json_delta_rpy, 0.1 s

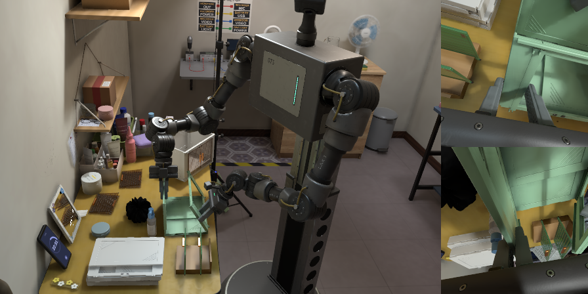R 477 -210 141, 20 43 -88, -90 43 1, 5. L 374 -88 94, 56 -27 -79, -43 -90 0, 35. Base. Camera 993 959 1091, -48 -73 -49, -85 52 5

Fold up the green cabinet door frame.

{"right": {"grip": 0.00}, "left": {"position": {"x": -8.6, "y": 3.7, "z": 2.4}, "rotation": {"roll": -0.6, "pitch": -1.3, "yaw": 0.0}, "grip": 0.29}}
